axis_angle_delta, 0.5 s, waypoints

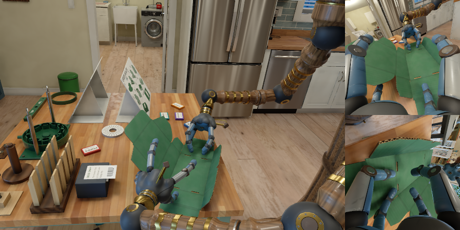R 538 -198 39, 18 74 -64, 80 27 54, 65, tips 0 -40 177, 44 0 179, 0 44 179, -42 3 178. L 680 60 124, -24 -95 -17, -89 14 43, 195, tips 0 110 179, 110 0 179, 0 -110 179, -110 0 179. Base. Camera 663 789 748, 0 -88 -48, -100 -3 5

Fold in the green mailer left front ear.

right position: 0.0 -0.1 -0.7; rotation: -0.93 -0.03 0.37 0.3; gripper: 8.4; thumb: 0.0 -2.0 0.5; index: 0.1 0.0 0.0; middle: 0.0 0.0 0.0; ring: -1.1 -1.0 0.3
left position: -2.8 -5.3 0.6; rotation: -0.24 -0.96 -0.16 13.2; thumb: 0.0 0.0 0.0; index: 0.0 0.0 0.0; middle: 0.0 0.0 0.0; ring: 0.0 0.0 0.0
base: 0.0 0.0 0.0
